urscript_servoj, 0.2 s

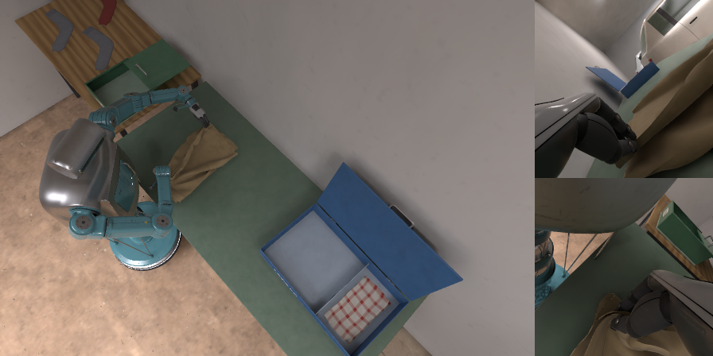R joints 69 -2 -101 94 75 -59 -28, 249 123 44, 11 -14 -98, -56 81 -18, 0, tips 15 38 125, 21 51 126, 8 50 125. L joints 13 52 -4 56 130 -66 -99, 460 467 53, 38 -37 -85, -61 59 -53, 0, tips 15 -36 124, 22 -48 125, 5 -46 124. Torso joints 340. Base. Camera 714 -652 1827, 5 40 -91, 100 -2 4
servoj([1.2111, -0.0383, -1.7592, 1.6409, 1.3050, -1.0268, -0.4953]) # right
rq_move(255) # right
set_thumb([0.015, 0.038, 0.125]) # right
set_index([0.021, 0.051, 0.126]) # right
set_middle([0.008, 0.050, 0.125]) # right
servoj([0.2212, 0.9107, -0.0660, 0.9735, 2.2631, -1.1445, -1.7348]) # left
rq_move(255) # left
set_thumb([0.015, -0.036, 0.124]) # left
set_index([0.022, -0.048, 0.125]) # left
set_middle([0.005, -0.046, 0.124]) # left
set_torso([0.340])
set_base([0.000, 0.000, 0.0000])

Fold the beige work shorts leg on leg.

servoj([1.1672, -0.1004, -1.7456, 1.5898, 1.2671, -1.1173, -0.5362]) # right
set_thumb([0.019, 0.071, 0.109]) # right
set_index([0.019, 0.028, 0.115]) # right
set_middle([0.005, 0.040, 0.119]) # right
servoj([0.2466, 0.8895, -0.0656, 0.8669, 2.2706, -1.2067, -1.8078]) # left
set_thumb([0.019, -0.067, 0.110]) # left
set_index([0.018, -0.027, 0.114]) # left
set_middle([0.005, -0.037, 0.119]) # left
set_base([0.000, 0.000, 0.0002])
